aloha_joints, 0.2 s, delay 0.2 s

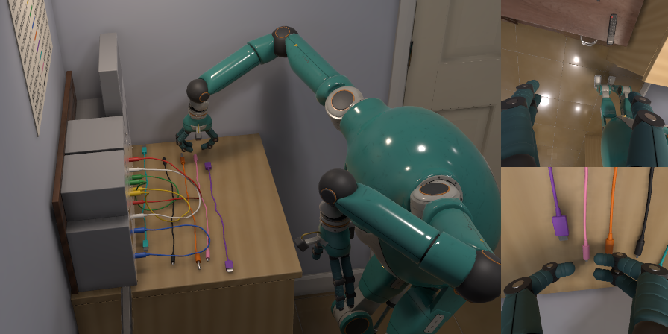R joints 85 107 -80 99 92 -69 25, 436 -557 43, 4 -17 -98, 98 -17 7, 24, tips 0 -21 130, 12 20 130, -12 20 130. L joints 110 101 -54 123 -61 105 -35, 366 311 261, 0 0 -100, 0 -100 0, 126, tips 0 75 145, 12 -74 147, -12 -74 147. Torso joints 403. Base. Camera 847 1272 1305, -25 -77 -58, -95 31 -1
[1.919, 1.757, -0.936, 2.140, -1.058, 1.833, -0.618, 1.00, 0.000, 0.075, 0.145, 0.012, -0.074, 0.147, -0.012, -0.074, 0.147, 1.486, 1.863, -1.390, 1.727, 1.612, -1.203, 0.439, 0.19, 0.000, -0.021, 0.130, 0.012, 0.020, 0.130, -0.012, 0.020, 0.130, 0.403, 0.000, 0.000, 0.000]

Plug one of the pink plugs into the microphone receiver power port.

[1.919, 1.756, -0.937, 2.140, -1.059, 1.833, -0.618, 1.00, 0.000, 0.075, 0.145, 0.012, -0.074, 0.147, -0.012, -0.074, 0.147, 1.447, 1.875, -1.409, 1.764, 1.573, -1.084, 0.427, 0.19, 0.000, -0.022, 0.130, 0.012, 0.020, 0.130, -0.012, 0.020, 0.130, 0.403, 0.000, 0.000, 0.000]
